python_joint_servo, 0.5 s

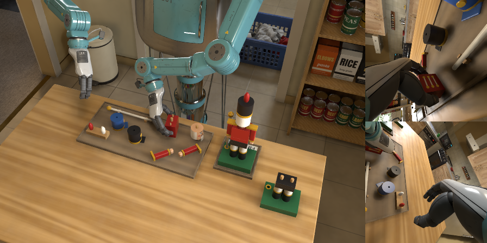R joints 49 53 -60 118 42 -63 15, 461 -203 1081, 17 -19 -97, 74 67 0, 55, tips 15 12 124, 21 81 125, 4 82 125. L joints 56 1 -105 80 24 -110 90, 378 75 932, -11 56 -82, -98 -20 -1, 60, tips 15 -10 124, 21 -85 125, 4 -85 125. Torso joints 482. Base. Camera 1231 488 1972, -62 -27 -73, -39 92 -1
right.servo_j([0.860, 0.930, -1.056, 2.067, 0.739, -1.107, 0.260])
right.gripper.move(0.055)
right.move_thumb(0.015, 0.012, 0.124)
right.move_index(0.021, 0.081, 0.125)
right.move_middle(0.004, 0.082, 0.125)
left.servo_j([0.985, 0.011, -1.835, 1.405, 0.416, -1.920, 1.563])
left.gripper.move(0.060)
left.move_thumb(0.015, -0.010, 0.124)
left.move_index(0.021, -0.085, 0.125)
left.move_middle(0.004, -0.085, 0.125)
torso.move(0.482)
base.move(0.000, 0.000, 0.000)

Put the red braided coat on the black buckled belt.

right.move_thumb(0.015, 0.011, 0.124)
right.move_middle(0.004, 0.081, 0.125)
left.gripper.move(0.037)
left.move_thumb(0.016, -0.028, 0.122)
left.move_index(0.020, -0.071, 0.124)
left.move_middle(0.004, -0.076, 0.125)
